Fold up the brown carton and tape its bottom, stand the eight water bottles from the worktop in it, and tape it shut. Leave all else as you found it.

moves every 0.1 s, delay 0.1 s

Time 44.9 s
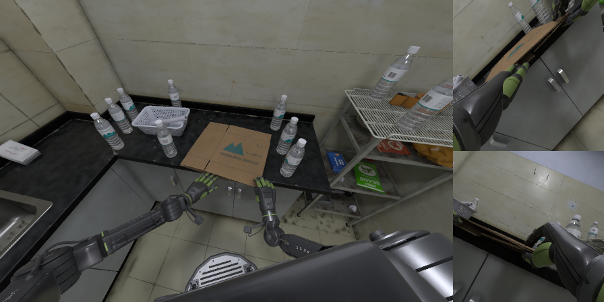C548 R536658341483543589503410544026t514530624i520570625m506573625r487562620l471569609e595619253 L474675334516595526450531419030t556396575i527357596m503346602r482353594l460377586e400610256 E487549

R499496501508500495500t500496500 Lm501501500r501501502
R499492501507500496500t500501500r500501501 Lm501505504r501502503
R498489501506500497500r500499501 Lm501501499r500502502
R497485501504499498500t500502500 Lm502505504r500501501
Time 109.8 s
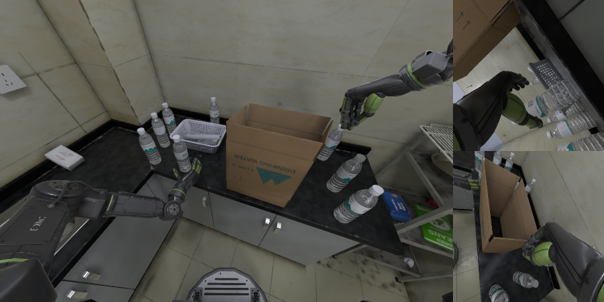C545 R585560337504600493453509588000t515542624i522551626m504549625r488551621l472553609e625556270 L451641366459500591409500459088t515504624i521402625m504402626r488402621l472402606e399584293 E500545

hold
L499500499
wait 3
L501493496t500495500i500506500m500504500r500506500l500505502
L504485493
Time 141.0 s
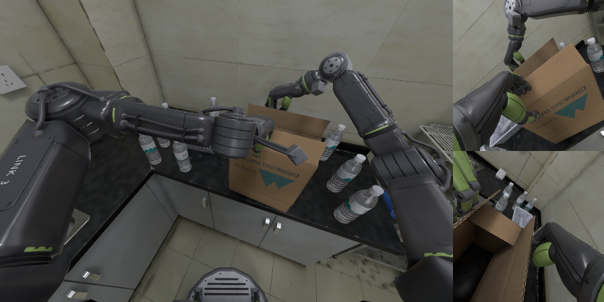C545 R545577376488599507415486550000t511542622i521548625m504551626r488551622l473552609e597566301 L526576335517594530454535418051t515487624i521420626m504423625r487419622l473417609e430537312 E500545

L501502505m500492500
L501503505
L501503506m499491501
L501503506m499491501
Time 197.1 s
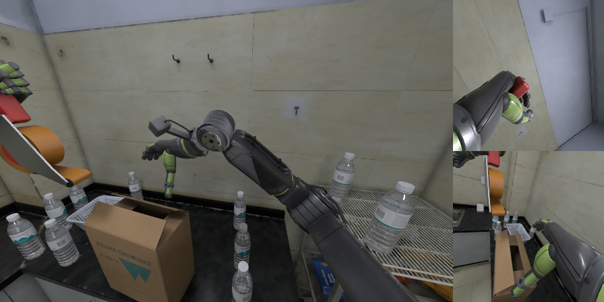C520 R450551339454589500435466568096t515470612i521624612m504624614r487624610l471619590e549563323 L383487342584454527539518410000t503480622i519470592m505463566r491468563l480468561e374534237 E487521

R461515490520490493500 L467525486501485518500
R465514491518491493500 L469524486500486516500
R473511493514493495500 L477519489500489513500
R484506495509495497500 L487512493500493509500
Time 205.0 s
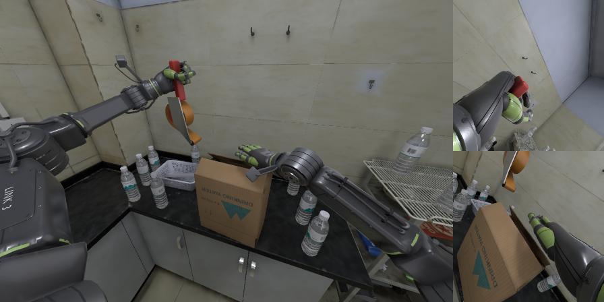C528 R524580360487591540470458586029t556604574i527643597m504653602r482645597l461620589e590575272 L471498398595477480488532406000t503480622i519470592m505463566r491468563l480468561e403536314 E529528

hold
hold
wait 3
R500498498
R499498499
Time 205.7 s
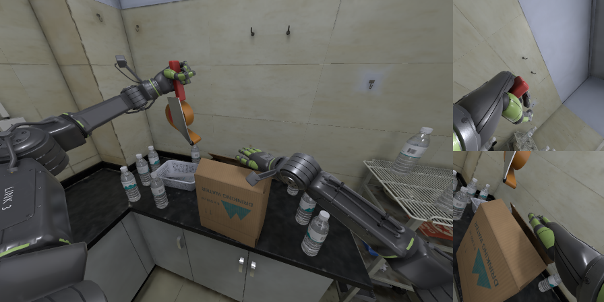C528 R524582361487591540470458586029t556604574i527643597m504653602r482645597l461620589e590576272 L471498398595477480488532406000t503480622i519470592m505463566r491468563l480468561e404536315 E529528

hold
hold
hold
R500503497 L503505497500499501500
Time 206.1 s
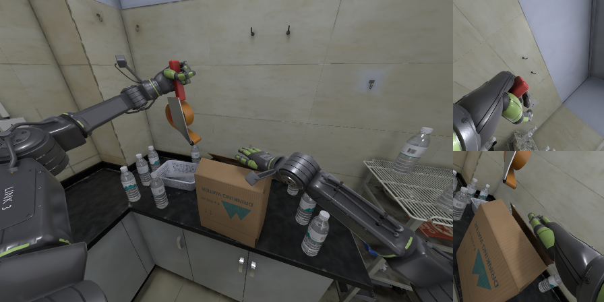C528 R524582361487591540470458586029t556604574i527643597m504653602r482645597l461620589e590575272 L471498398595477480488532406000t503480622i519470592m505463566r491468563l480468561e404536315 E529528

R500509496501501501500 L504514497500498502500
R499516496501502501500 L506526497500497503500
R499521496500502500500e499512497 L508535497499497503500
R499523497500502500500e498512497 L508540496499497502500
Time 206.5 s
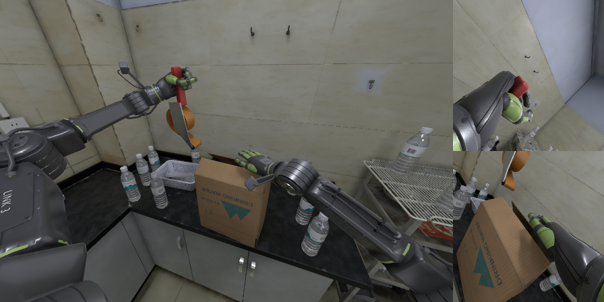C528 R523587360487590541472457586029t556604574i527643597m504654602r482645597l461620589e590580271 L473507398596479483490531406000t503480622i519470592m505463566r491468563l480468561e400541313 E529528

R499523497e498513497 L508539496499497502500
R500520497 L507535496
R501519498 L506530496
R501519499 L506528495500500501500
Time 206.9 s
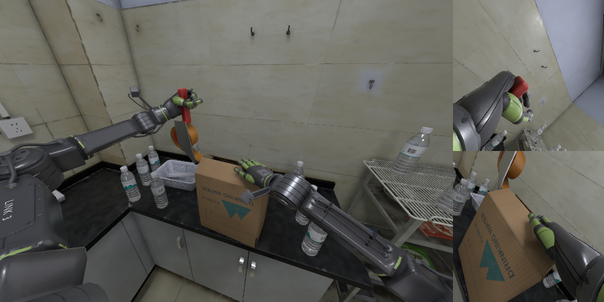C528 R523596360487590542473456586030t556604574i526644596m504654602r482645597l461621588e590585269 L476523398597479487493529405000t503480622i519470592m505463566r491468563l480468561e398548313 E529528

R502522499l499502497 L507526496
R501522499 L509520496
R501523498i501498503l499502496 L511514494500500501500
R501520497m501500500l499502496 L513506491
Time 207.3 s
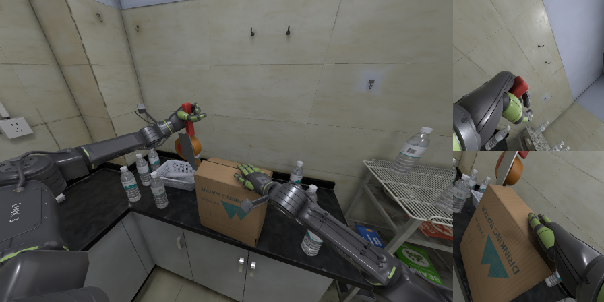C528 R523603360487590542474456586031t556604574i526647593m504654601r482645597l460622587e589590268 L479534397597479487493529405000t503480622i519470592m505463566r491468563l480468561e398551313 E529528

R501518497i502497505l499502496 L514501491
R501516497t500500501i502495506l499501497 L513498492499501499500
Rt500499502m501497502r500498502l499501497 L511497494498501497500
Rt501498503r500498503l499501497 L510497495
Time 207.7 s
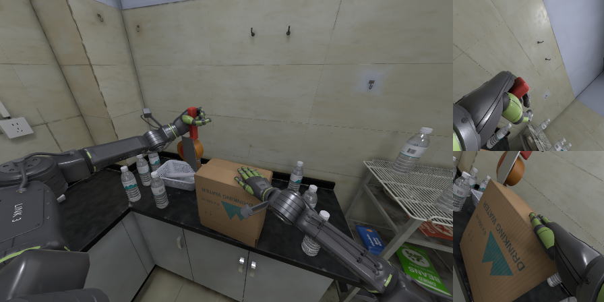C528 R523606361487589544474454585030t554605572i526646594m504655600r482646595l460624584e590592267 L483536395597481486492530405000t503480622i519470592m505464567r490468563l480468561e398551314 E529528

Ri501494506m501497503l499502496 L509496495497500496500
R502512498t502498503i501494507m501499501r500497503l499502496 L508496496i500500499m501496497r501496498
Rt502497503m500497504r500499501l499503494 L506496496497500495500i500499498m502495498r501495498
Rt502497503i502494507m500499502r500498502l499503494 Lt499498500m503495498r502495499
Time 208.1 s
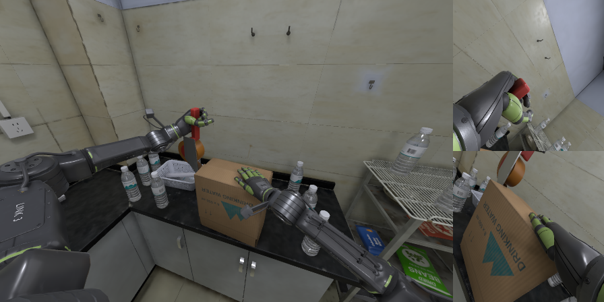C528 R523606361486589543474454585030t555605573i526645595m504655600r482646596l459624584e590592267 L486536394597481486492530405000t503480622i519470592m505463568r490467564l479468561e399551314 E529528

Rt501497504r501497504l500502497 L504496497m503496496r501496497
R503512499497500498500t499498504m501497504r501496504l501500500 Lt498498499i500499499m502498494r501497495
Ri502494507m501496504r501496504l500499501 Lt498497499m500499492r500499492
R502512498m500496504
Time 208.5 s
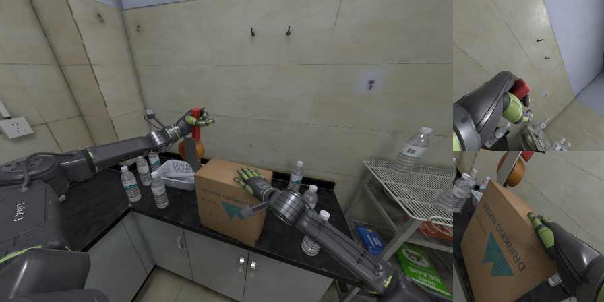C528 R523606361485589544475454585030t557604574i527644596m505654601r483645597l460624584e590592267 L486536394597481486493530405000t502479622i519468590m507462570r492466565l480468561e399551314 E529528

Rt499498503i500494506r500497504
Ri500496505m499497504r500496504l500500499 Lm498498494
Rt499499503i500496505r500497504 L503494497i500499499m498498493l501498497
R502512498i500496504 L503491497i500499498m497499492
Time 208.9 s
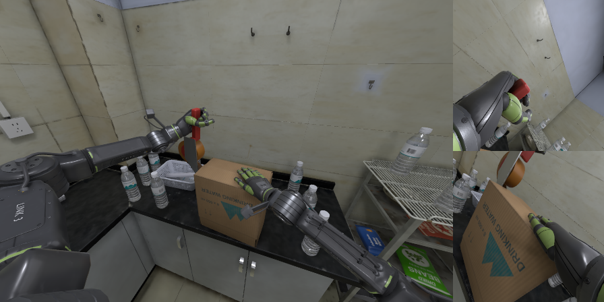C528 R523606361485589544474454585030t555604575i528643598m505653602r483645598l460623586e590592267 L486536394597481486493530405000t501478621i519468590m505463569r491466564l479468561e399551314 E529528

R502511498i499492508r500497503 L503487497i500498498m498499491
Rt500499502i500496504r500498502 L503484497m500499490
R503511498t501499501i500496503r500498502 L503482497497499496500t499498500m502499490
Rt502498501i501497502m500498502l500501497 L503480496e500496500
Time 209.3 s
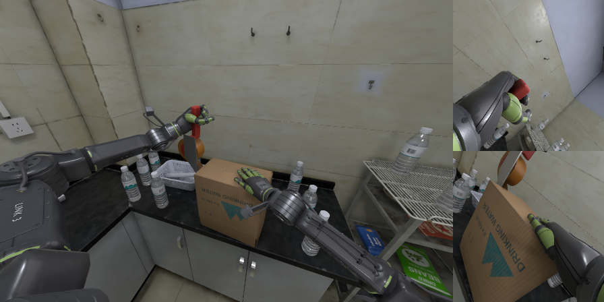C528 R523606361486588544474453585029t555603576i526642599m504653603r482644598l460622587e590592267 L486533394597480487493530405000t501478621i519466588m504463568r491466564l479468561e398550314 E529528

Rt501499501i501497502l500501497 L504479495498499496500e499495498
Rt501499500i501497501l500502496 L507480494498499497500
Rt501500500i500497501m500498502l500503495 L511483492499500499500
Ri500497500m500498502l500503494 L516485489500500500500
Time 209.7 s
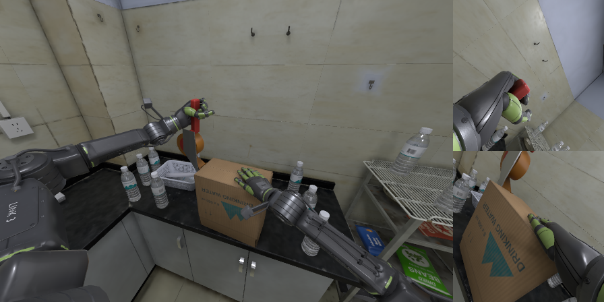C528 R523606361486589544474454585029t555604575i527643598m504653602r482644598l460622586e590592267 L487526393598482488494530405000t500478621i519465588m505464568r491466564l479468561e398548313 E529528

Rt501499501r500498502l499503494 L523489487500500501500
Ri501500499l499503496 L529493484500500502500
Rt502498502i500498503l499502498 L534496482500500503500i500499499m500497496
Ri501501499 L537498480500500502500m501497496
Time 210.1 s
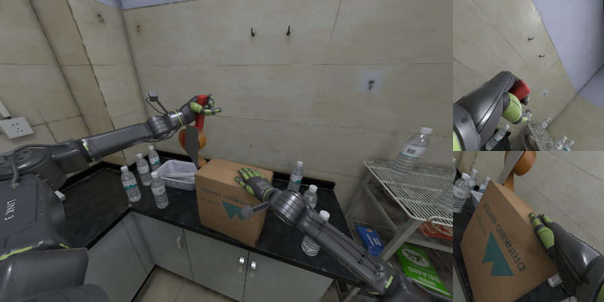C528 R523606361485589544475454585028t555605573i527643595m504654601r482645597l460625583e590592267 L496525388599493487491534407000t500479622i519465588m505464569r491467565l478468561e400545314 E529528

Ri500497504l500499501 L539500479499500501500i500498499
Rt502497503l500498502 L538499480499501501500i500499499m502499493
Ri500497505r501497504l500498502 L538498480499501500500m503499491e512510513
Rt503497503i501499502 L538497480498500499500e512521515
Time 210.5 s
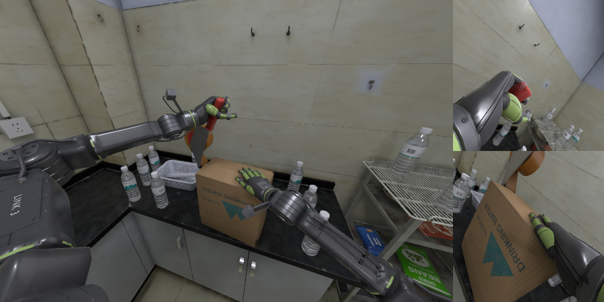C528 R524606361485589544475454585029t554605573i526643596m503654601r481645597l460624584e590592266 L511528381599507487486539409000t500479621i519464586m505465572r490467566l477468561e404543318 E529528

Rt502498503i501498503m502496504 L533498482496501498500
Rt502498502i501497504 L523510494495499500500
Rt502498502r501497503l501499501 L515506498497500499500t499498500i500499499m501499495e514545516
Rm502496505 L512506500497500499500i500499498m501499494e514541514
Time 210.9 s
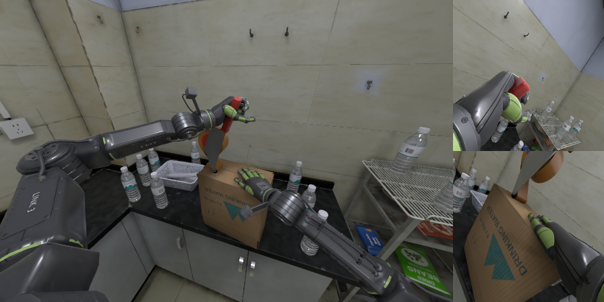C528 R523607361486589544475454585030t555604575i527644597m504654601r482646597l460623584e588592268 L524528374598513487483541410000t500478622i519463586m507464568r492466564l480468561e409552325 E529528

Rt502499501 L511506501497500498500i500498498m502498494e511527510
Rm502496505r502497504l500499501 L508505501498499498500e508513506
Rt502499501l500499502 L503504502m502498493e503510503
Rl500499502 L500503503e501509501
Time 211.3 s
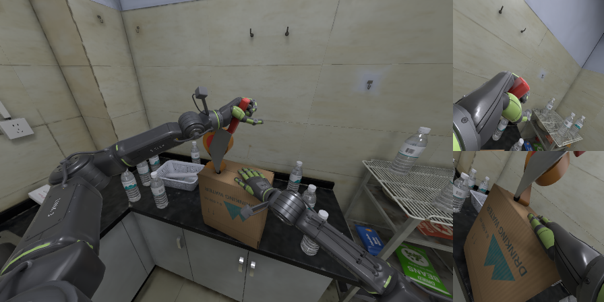C528 R523606361486589544475454585030t556603575i526643597m504653602r482645597l460623585e589592268 L528529372598517488482541411000t500478622i519461584m508463567r492466564l480468561e412557327 E529528

Rt502499500r502498502l500500501 Le501508501
hold
R498508499t501499500l500499501
R498504499i501497503m502496504r501497503l501497503
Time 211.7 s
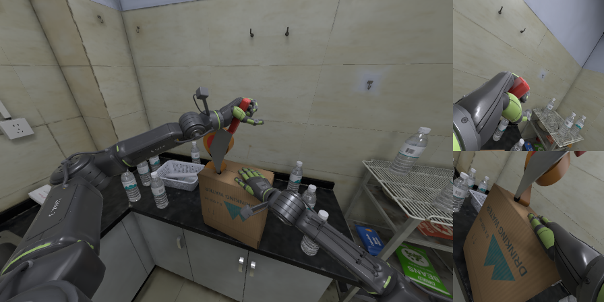C528 R523606361486589544475454585030t556604575i527643597m504653602r483645597l460623585e589592268 L528529372598517488482541411000t500478622i519461584m509464567r492466564l480468561e412557327 E529528

R498498497
R499491495t501500500r501497503l500499500
R501487488497498498500t499501500l500501498
R503487479i501500500m501499501r500501500e513491496
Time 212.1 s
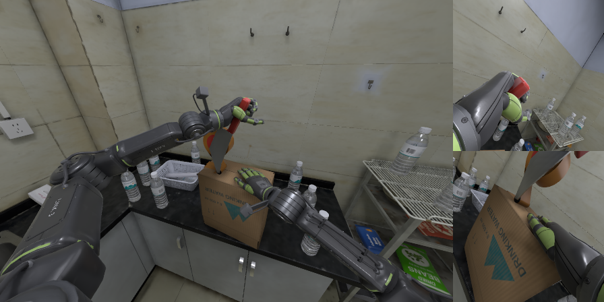C528 R523604359487590542474456586028t557603575i527641600m506650605r483642600l461621587e590590267 L528529372598517488482541411000t500477622i519461584m509463567r492466564l480467561e412557326 E529528

R504491471i500502498m499503497r499502498
R505497466i499503497r499502498
R504500464t500500499r499500499
R504500465m499501499r500499500
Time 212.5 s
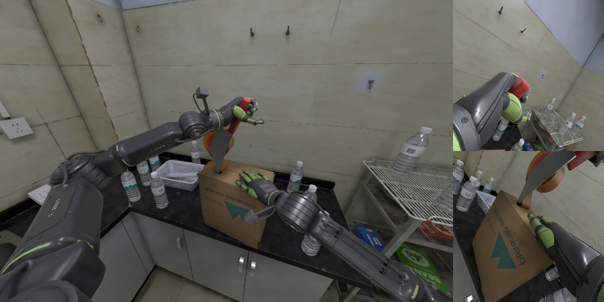C528 R524601347487590541473457586029t556604575i527643597m505653603r483643600l461622585e597591262 L528529371598517488482541411000t500477622i519461584m509463567r492466564l480467561e412557326 E529528

R503502469
R502506477r500504495
R501511485
R501513493r499505494
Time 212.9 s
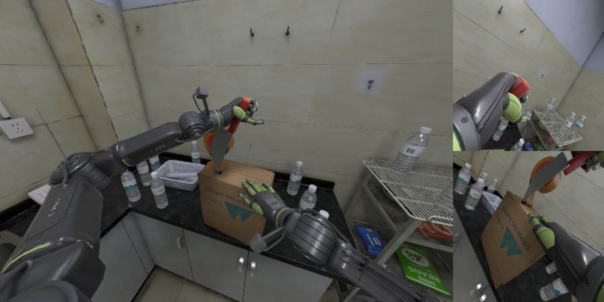C528 R525603335487590541473457586030t556603574i527643597m504653602r483641602l461622585e600595257 L528529371598517488481541411000t500477622i519461584m509463567r492466564l480467561e412557326 E529528

R501513497
R501511499r500497503
R501509499r500497503l500499501
R501508499r500499500l500499501
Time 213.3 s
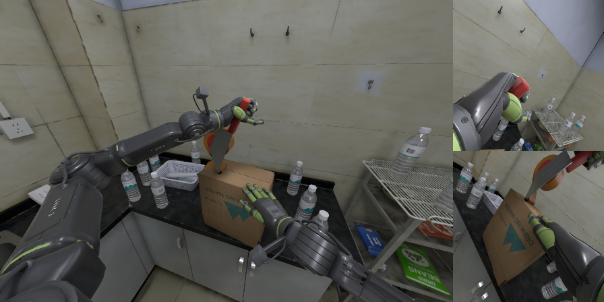C528 R525607335487589543473455585031t556603574i527643597m504655600r483646596l460623584e600597255 L528529372598517487481541411000t500477622i519461584m509463567r492466564l480467561e412557327 E529528

Rm500497503r500496504
Rm501497504r499498501
Rm501496505r499496503l499499501
Rr499498501 L502504504
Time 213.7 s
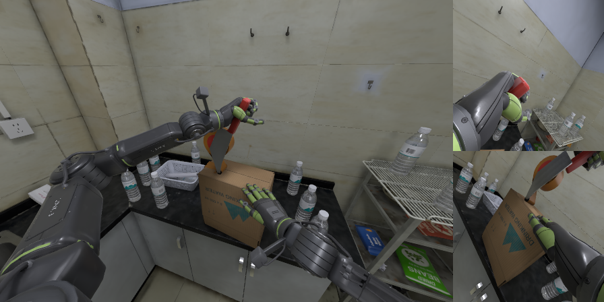C528 R525607335487589544472455585031t556603574i527643597m504656599r482647596l460623584e600598255 L528529372598517488482541411000t500477622i519461584m509463567r492466564l480467561e412557327 E529528

Rm501495505r500495503l500498503 L505504503
Rm501496505r499498500 L510505501497500497500
Rm501494506r499498499l500499502 L517505498497501498500
Rm501493507r499499499 L522505497497502498500
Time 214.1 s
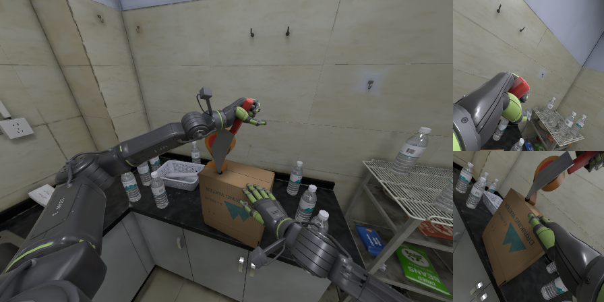C528 R526607335488589543473455585031t556603574i527643597m504656598r482647593l460624583e600598255 L532530371597519487480541411000t500477622i519461584m509463567r492466564l480467561e416557329 E529528

Rm501493508r500498501l500498503 L525506496498502498500
Rm501494507r500498502l500498503 L527507493499501499500
Rm501492510r500498503l500498502 L529508491500501499500i500499499m502498493e523518510
Rm501492509r500498504l500498503 L530509488500501499500i500499498e525516510
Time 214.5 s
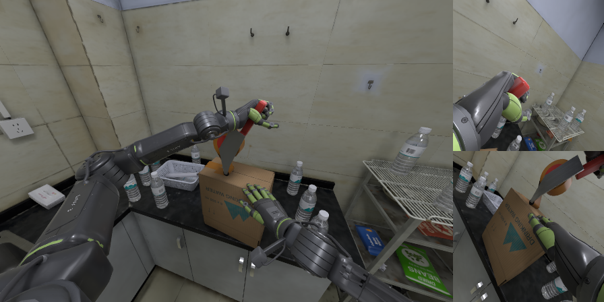C528 R526608335488589543473455585031t556603574i527643597m504656598r481646593l460624583e600598255 L543532367596524486477541412000t500477622i520461584m509463567r492466564l480468561e424560333 E529528

Rm501491510r501497504l500498503 L532509487500500500500e526516509
Rm501491510r501497504 L533510486501500500500e529517509
Rm501490511 L533509486501501500500i500499499e530516508
Rm501490511r501497505l500497503 L533511485501501501500e530513507
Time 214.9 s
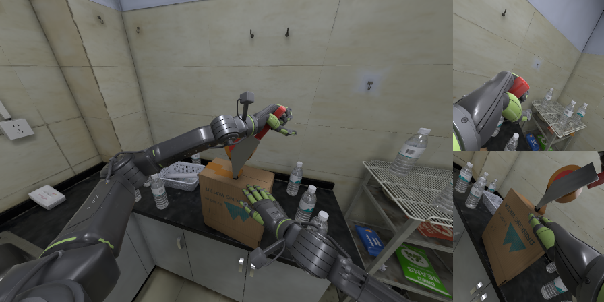C528 R525607335487589544473455585031t556603574i527643597m504656599r482646594l460624584e600598254 L555536361594532487474542413001t500477622i520459583m509463567r492466564l480467561e435561336 E529528

Rm501489511e501497501 L533510485501501500500e529511507
Rm501489511l500498502 L533511485501500500500e529512504
Rr501497505 L533511485501500500500e530511504
Rm501490510r501496505 L533513484501501501500e531510502
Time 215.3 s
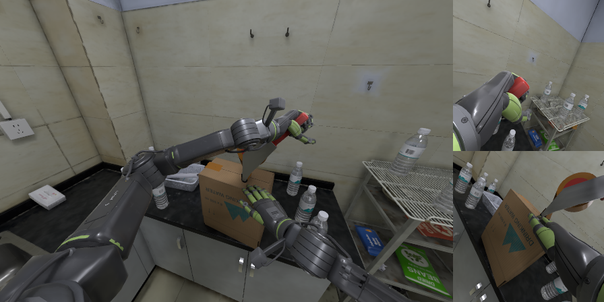C528 R525607335487589544473454585030t556603574i527643597m504654601r482645597l460622586e600597255 L568540354591539489471543415001t500477622i520458582m509463567r492466564l480468561e447561338 E529528

Rr501497504l500499500 L533514484501501502500e532510501
Rr501498503l500499500 L533511484501501501500e530506500
Rr501498503l500499499 L533515485502500502500t498498499i500500499e530507499
Rm501490510r501496505l500499499e500499501 L531511486502500501500t497497499i500499499e529507498
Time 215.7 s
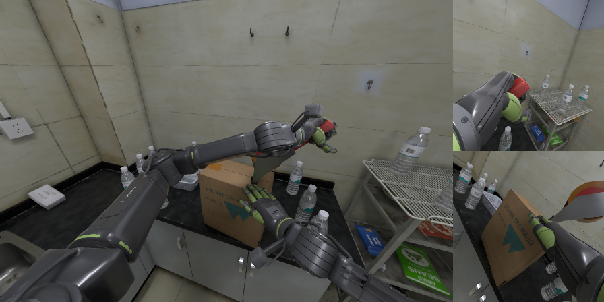C528 R525606335487589544473454584030t556603574i527643597m505653602r483646597l460622586e600597255 L581544348587549490466544417001t499477622i520458582m509463567r492466564l480468561e460558338 E529528

Rr501494506l500500498 L527510487501501500500m502498493e526507497
Rr501493507l499501497 L522507490500501499500i500498498e520506497
Rr500495505l499502496 L517508493500500499500i500499499e516510497
Rr500498502l499502495 L513504494500500498500e512506498
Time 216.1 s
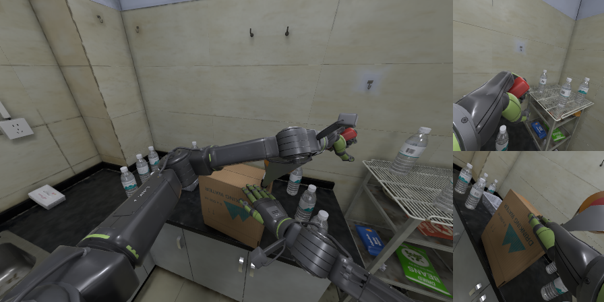C528 R525607335487589544473454584030t556603574i527643597m505653602r483645598l460623586e600597255 L591548343584554492463544418001t498475621i520456581m510463567r492466564l480468561e470558337 E529528

Rl499503495 L510502496501500498500e509503499
Rm500490511r500497503l499503494 L508501498502499500500e508501498
Rr500496504l499502495 L506499500503498502500e508497498
R500507499496500500500 L505499501503498504500e506495498
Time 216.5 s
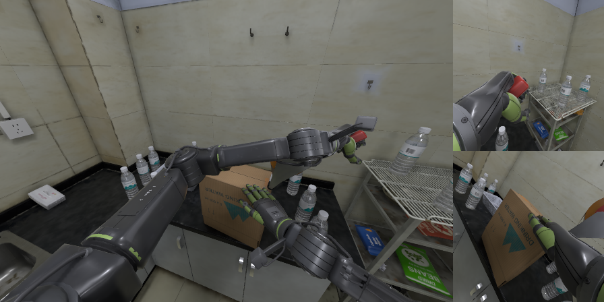C528 R525607335487589544473454585031t556603574i527643597m505655601r483646596l460624583e600597254 L594550342582557495464545419001t497475621i520456580m510463565r492466563l480467562e473557336 E529528

Rm500490511r500495505l500501499 L505497500505498505500e509488497
Rm500491510 L507500498505498506500m502498494e512489496
L511503495505498507500i500499500e514491495
Rm500489511 L514509493504499508500e516494494
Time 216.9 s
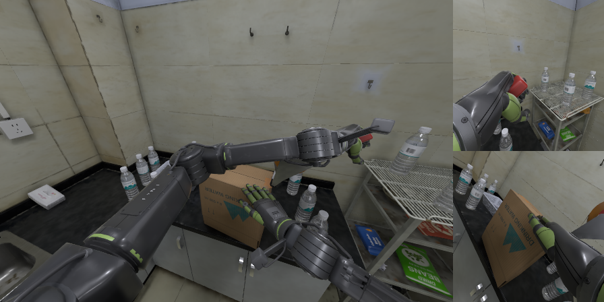C528 R525607334486589544473454584031t556603574i527643597m504655601r482646596l460625583e600598254 L598551342578562501463547420002t497476621i520456580m511462565r492466563l480467562e478554334 E529528

Rr500495506l500499500 L515514492503499507500e518497493
L512519493503499507500e515501494
Rl500498502 L507520495503500506500e508503497
Rm500488512r499494507 L503518497503500506500e505503498
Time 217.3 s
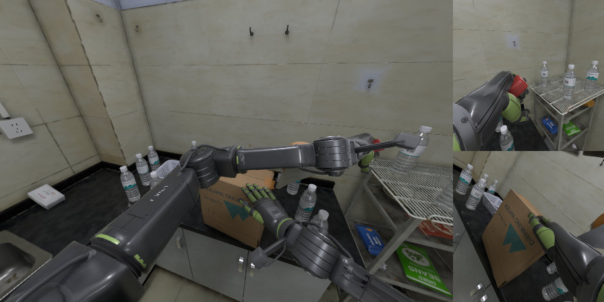C528 R525607335486589544473454584030t556603574i527643597m505654601r483646596l460624583e600597254 L603559340574568503460547422002t497476621i520456580m511462565r492466563l480467562e484555332 E529528

Rm499488512 L501514499502500505500e504502498
L499509499e502501499
Rm500487512r500494507 L499500498501500503500e501497499
Le500495500
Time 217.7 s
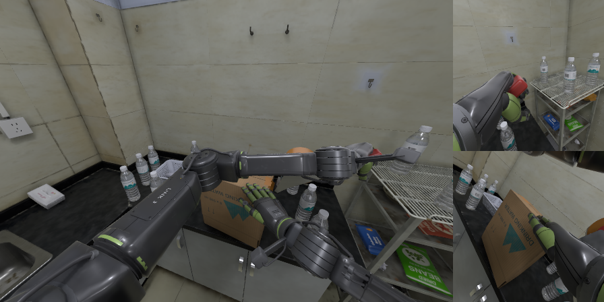C528 R525606335486589544473454584030t556603574i527643597m504653602r482645597l460623585e600597254 L604562339572569504459547422002t497476621i520456580m511462565r492466563l480467562e485556332 E529528

R500508499
Rr500495505
hold
hold
Rr500494506 L499499499
